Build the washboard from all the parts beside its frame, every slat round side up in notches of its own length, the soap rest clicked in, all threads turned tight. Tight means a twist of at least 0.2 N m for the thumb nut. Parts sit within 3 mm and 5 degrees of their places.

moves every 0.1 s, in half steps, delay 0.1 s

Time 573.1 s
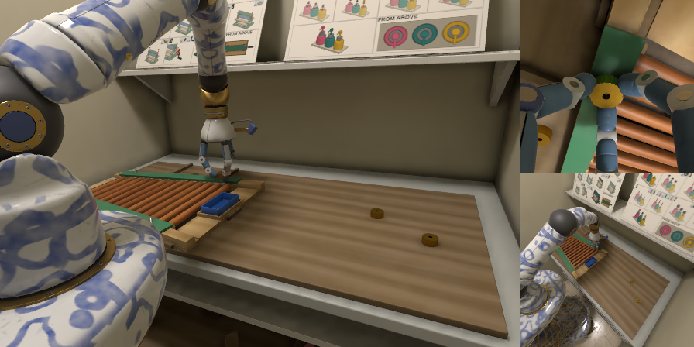C519 R467575467499600500451500413021t500481646i516509646m484509646e473473396

R502500501498600499500
R500500500500620500500
R501500498501622498500
R501500498498622499500t500507497m507493497
R502500501498624499500
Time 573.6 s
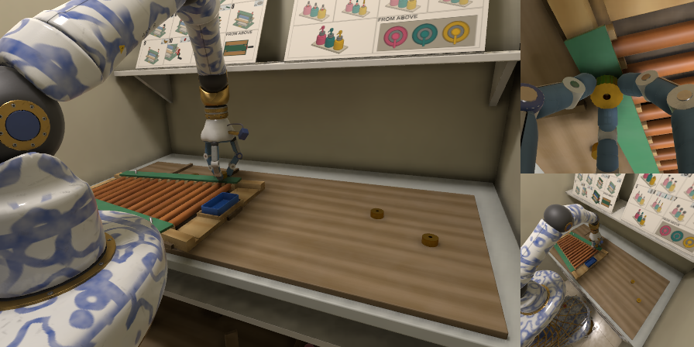C519 R467575467499600501404499473021t500481646i516509646m484510646e467470397

R501500498500624500500
R501500498500622500500
R501500498500622500500
R501500498498622499500
R499500497498622499500
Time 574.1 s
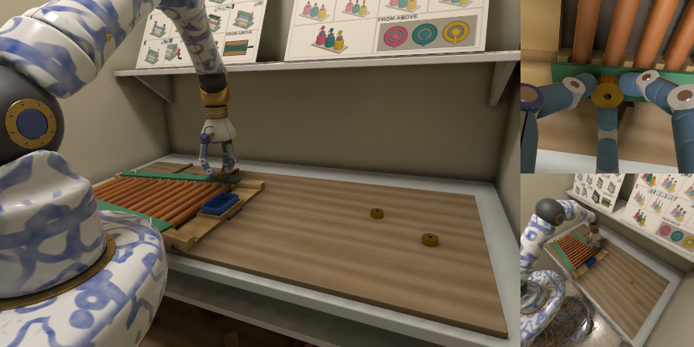C519 R467575467499600501443499582021t500482646i516510646m484510647e456467400

R498500499500622500500
R498500499500622500500
R498500499500622500500
R498500499500622500500
R498500499500622500500
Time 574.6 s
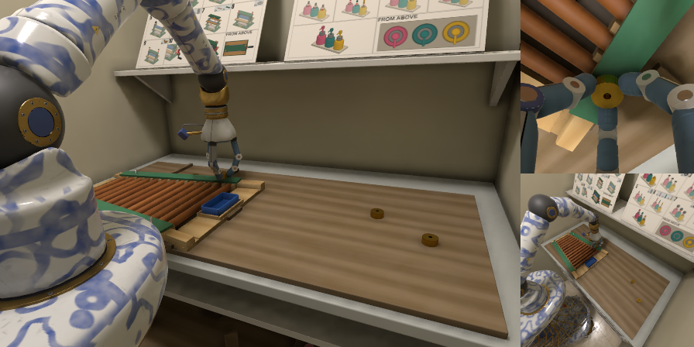C519 R467575467500600501549500587021t500481646i517509646m484509647e447467403

R497500501500622500500
R497500501500620500500
R499500502500620500500
R499500502500620500500
R499500502500622500500
